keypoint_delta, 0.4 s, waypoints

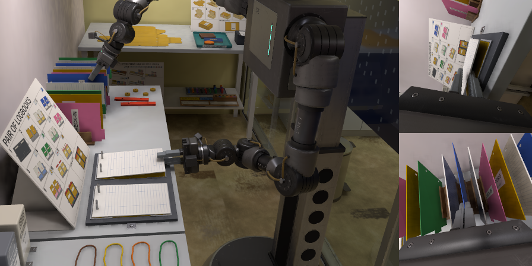R -383 599 1603, -57 82 -7, -12 0 99, 1. L -90 730 1233, -99 8 -14, 8 100 1, 14. Base. Camera 1616, 2 46 89, 100 -5 0

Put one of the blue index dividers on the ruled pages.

R500408499500500505501500496 L548470509500496500501505499 B500500500
